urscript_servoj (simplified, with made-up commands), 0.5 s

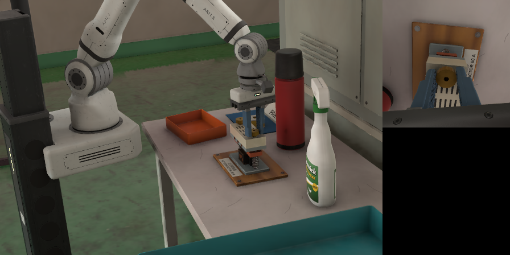R joints 55 30 104 -1 46 -143, 360 -430 929, -1 0 -100, -100 2 1, 26. Torso joints 481. Camera -471 -1783 1553, 40 84 -36, 89 -46 -8
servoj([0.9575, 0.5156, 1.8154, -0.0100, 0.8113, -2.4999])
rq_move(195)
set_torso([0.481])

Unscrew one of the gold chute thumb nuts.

servoj([0.9579, 0.5173, 1.8141, -0.0080, 0.8115, -2.9337])
rq_move(214)
